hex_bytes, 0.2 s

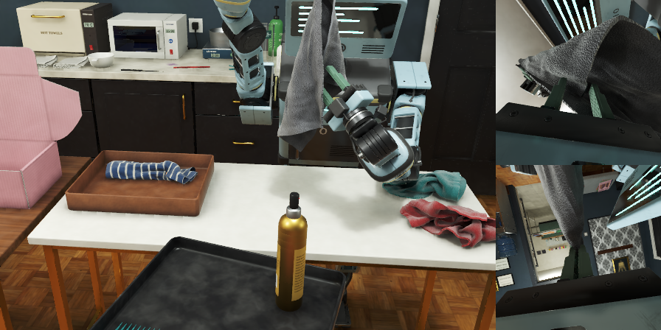R 157 87 1168, 92 39 6, -7 1 100, 4. L 187 310 1147, -50 -54 68, -49 82 29, 42. Base. Camera 1477, 0 43 90, 100 -1 0

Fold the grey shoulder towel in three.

800800800800800800F708007D5805800800800A5E800800800
